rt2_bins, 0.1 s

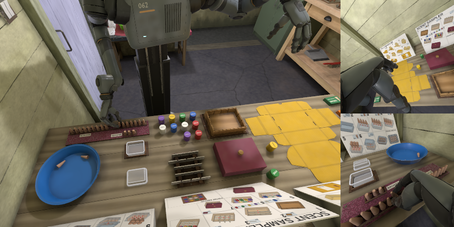R 242 -301 856, 42 42 -80, 53 -83 -16, 1, tips 16 34 124, 25 58 125, 6 44 70, -13 40 63. L 371 420 1226, 1 0 -100, -98 -17 -1, 96, tips 17 13 122, 29 -106 123, 6 -107 125, -18 -107 121. Base. Camera 796 -207 1551, -59 21 -78, 35 94 -1

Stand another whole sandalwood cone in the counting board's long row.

0 128 128 125 129 129 128 254 128 128 128 128 128 128 128 128 128 128 128 128 128 128 128 128 128 128 0 128 128 128 128 128 128 128 128 128 128 128 128 128 128 128
